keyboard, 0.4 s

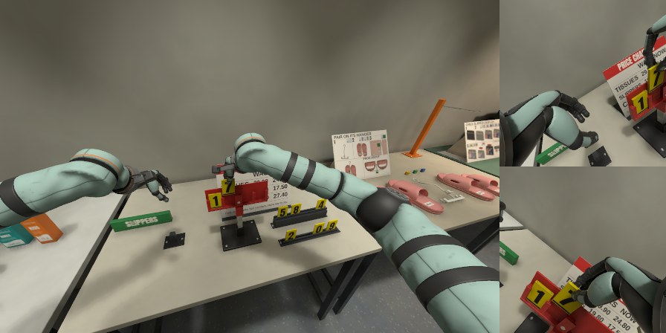R -71 324 451, -23 97 11, -25 -16 95, 0, tips 13 33 105, 20 46 105, 6 45 106. L -247 325 380, 31 94 15, 25 7 -97, 26, tips 13 -20 105, 20 -59 105, 5 -58 105. Base. Camera 627, 0 52 86, 100 0 0

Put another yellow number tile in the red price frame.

R> a1 f13 w3 l1 x1 L> x1
